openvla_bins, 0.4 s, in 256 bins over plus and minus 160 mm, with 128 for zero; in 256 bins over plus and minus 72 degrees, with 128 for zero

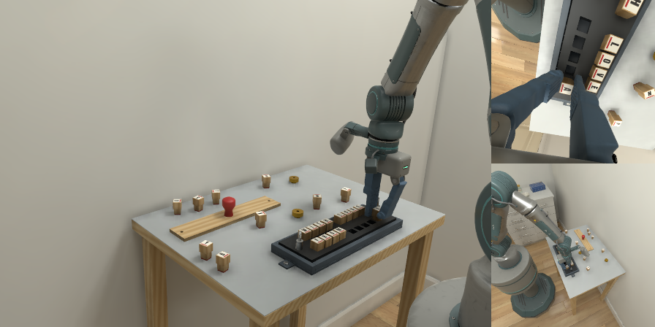R 288 107 1055, -4 93 35, -66 -29 69, 19. Camera 494, 2 -94 -34

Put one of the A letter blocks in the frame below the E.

127 131 129 128 128 128 0
